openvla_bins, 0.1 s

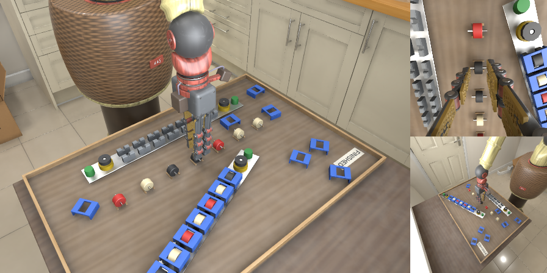R -21 20 776, 2 74 68, 62 52 -58, 29. Base. Camera 599, -2 -74 -67

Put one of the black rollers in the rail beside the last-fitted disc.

128 128 129 128 129 129 56 128 128 128
